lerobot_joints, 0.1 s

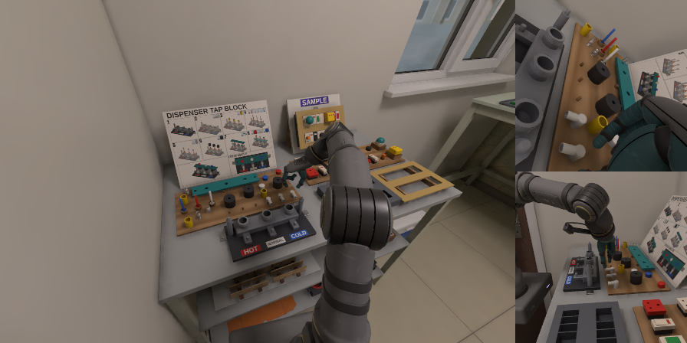R joints 13 22 -13 79 42 85 -102, 486 -73 91, 0 0 -100, 35 94 0, 15, tips 12 20 104, 13 59 105, 5 37 62. Torso joints 413. Camera 24 141 538, 77 -15 -62, -20 -98 0
{"j1.pos": 13.5, "j2.pos": 22.0, "j3.pos": -13.4, "j4.pos": 79.3, "j5.pos": 41.8, "j6.pos": 85.5, "j7.pos": -101.8, "grip.pos": 19, "thumb_x.pos": 12.5, "thumb_y.pos": 20.0, "thumb_z.pos": 104.2, "index_x.pos": 13.1, "index_y.pos": 58.6, "index_z.pos": 105.0, "middle_x.pos": 5.3, "middle_y.pos": 36.6, "middle_z.pos": 62.3, "t1.pos": 412.9}

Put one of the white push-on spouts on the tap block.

{"j1.pos": 15.8, "j2.pos": 31.8, "j3.pos": -11.5, "j4.pos": 67.8, "j5.pos": 40.9, "j6.pos": 93.4, "j7.pos": -109.9, "grip.pos": 19, "thumb_x.pos": 12.4, "thumb_y.pos": 20.0, "thumb_z.pos": 104.3, "index_x.pos": 12.9, "index_y.pos": 59.1, "index_z.pos": 104.9, "middle_x.pos": 5.6, "middle_y.pos": 36.3, "middle_z.pos": 61.9, "t1.pos": 412.9}
